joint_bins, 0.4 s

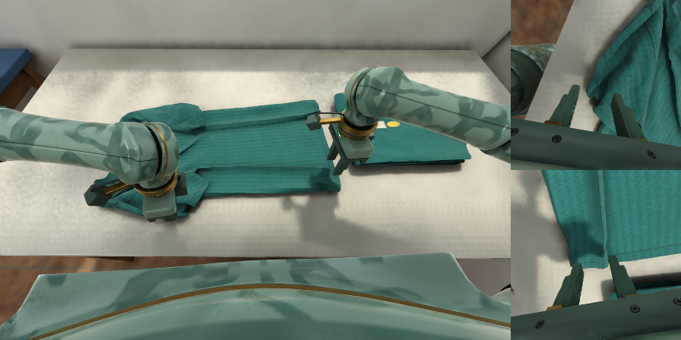R joints 68 51 -73 119 114 -117 11, 392 -220 860, -11 -1 -99, 99 5 -11, 37. L joints 85 41 -98 139 115 -122 62, 296 180 879, -3 20 -98, 98 19 1, 46. Torso joints 295. Base. Camera 147 -3 1311, 46 -2 -89, -5 -100 0

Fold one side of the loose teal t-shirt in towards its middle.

122 120 127 119 114 134 129 79 114 127 124 127 109 127 116 102 128 128 128 128
